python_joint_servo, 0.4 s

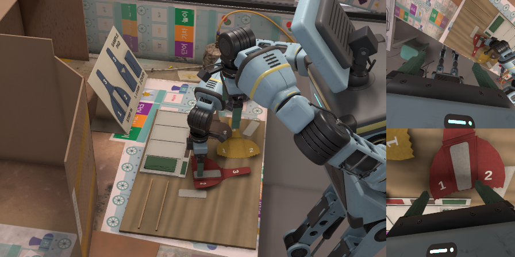R joints 90 48 -105 98 75 -66 -122, 447 -269 806, 0 0 -100, 6 100 0, 108. L joints 146 17 -93 77 -54 106 -116, 433 69 1326, 0 0 -100, 0 -100 0, 110. Torso joints 481. Base. Camera 735 1190 2251, -13 -75 -65, -99 16 3
right.servo_j([1.570, 0.838, -1.828, 1.716, 1.301, -1.146, -2.124])
right.gripper.move(0.108)
left.servo_j([2.544, 0.294, -1.624, 1.342, -0.943, 1.853, -2.016])
left.gripper.move(0.110)
torso.move(0.481)
base.move(0.000, 0.000, 0.000)

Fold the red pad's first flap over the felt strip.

right.servo_j([1.518, 0.810, -1.835, 1.655, 1.273, -1.099, -2.136])
left.servo_j([2.542, 0.292, -1.625, 1.338, -0.944, 1.853, -2.019])
